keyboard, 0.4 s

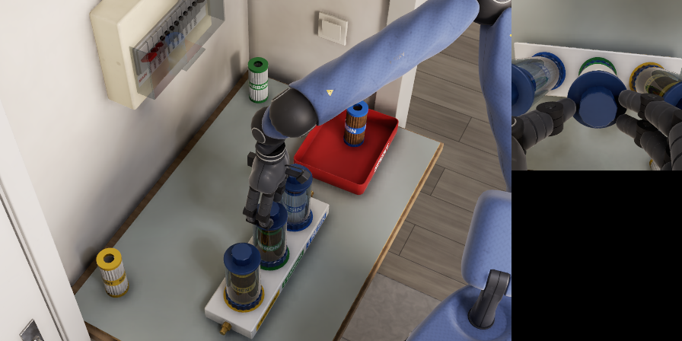R 11 1385 1034, -1 100 1, -45 0 -89, 47, tips 0 -35 176, 15 34 178, -15 34 178. Camera 2472, -1 77 63, 100 1 0

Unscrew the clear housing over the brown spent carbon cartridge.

> d3 s1 e40
